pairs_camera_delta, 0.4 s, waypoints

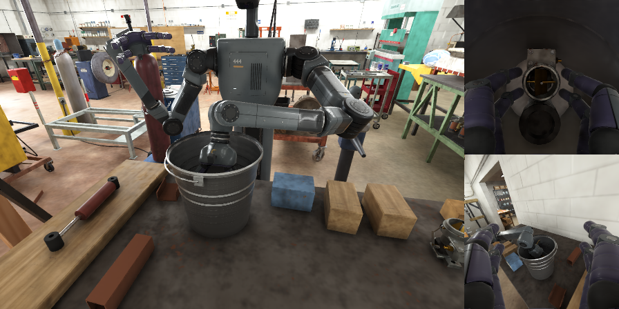R -290 -354 756, 52 46 -72, -85 37 -38, 151, tips 22 -87 176, 22 87 176, -22 87 176, -22 -87 176. L -55 139 718, -9 99 12, -97 -12 20, 70, tips 22 44 176, 22 -45 176, -22 -45 176, -22 45 176. Camera 558, -1 -88 -48

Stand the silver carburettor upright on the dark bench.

R: position x=+0 y=+0 z=+0 | L: position x=+0 y=+0 z=+0 grip=-36 thumb thumb_x=+0 thumb_y=-17 thumb_z=+0 index index_x=+0 index_y=+16 index_z=+0 middle middle_x=+0 middle_y=+16 middle_z=+0 ring ring_x=+0 ring_y=-16 ring_z=+0
